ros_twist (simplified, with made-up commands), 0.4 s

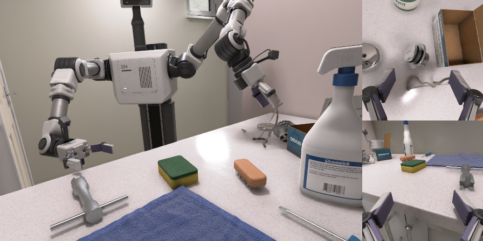R 707 118 25, 31 95 1, 95 -31 0, 96. L 496 590 117, 3 57 -82, 96 21 18, 88. Camera 1187 478 262, -94 -23 -26, -22 97 -6

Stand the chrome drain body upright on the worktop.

right_twist: {linear: {x: 0.000, y: 0.000, z: 0.000}, angular: {x: 0.00, y: 0.00, z: 0.00}}
right_gripper: {position: 0.096}
left_twist: {linear: {x: -0.028, y: 0.045, z: -0.008}, angular: {x: -0.44, y: -0.20, z: 0.49}}
left_gripper: {position: 0.088}
